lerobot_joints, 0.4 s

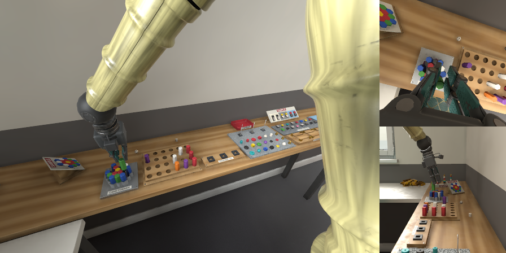R joints 156 -3 46 114 -41 -39 65, 586 164 136, 29 5 -96, 14 -99 -1, 17. Torso joints 461. Camera 138 -17 511, 83 -16 -53, -19 -98 0
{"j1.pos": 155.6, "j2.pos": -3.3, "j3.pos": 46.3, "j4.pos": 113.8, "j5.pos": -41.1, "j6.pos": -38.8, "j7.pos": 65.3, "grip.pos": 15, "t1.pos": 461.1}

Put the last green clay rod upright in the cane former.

{"j1.pos": 155.2, "j2.pos": -4.5, "j3.pos": 45.4, "j4.pos": 114.4, "j5.pos": -41.5, "j6.pos": -36.9, "j7.pos": 66.0, "grip.pos": 12, "t1.pos": 461.1}
